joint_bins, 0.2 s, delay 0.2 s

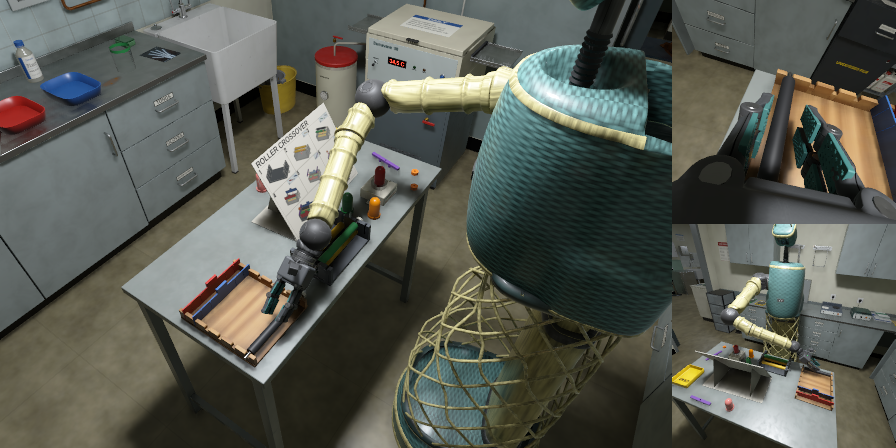R joints 75 10 68 99 32 20 45, 580 356 75, 13 80 -59, 99 -16 0, 36. Torso joints 845. Base. Camera 134 951 1105, 30 -65 -70, -91 -42 0

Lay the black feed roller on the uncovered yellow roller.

127 128 128 127 127 128 128 82 128 128 128 128
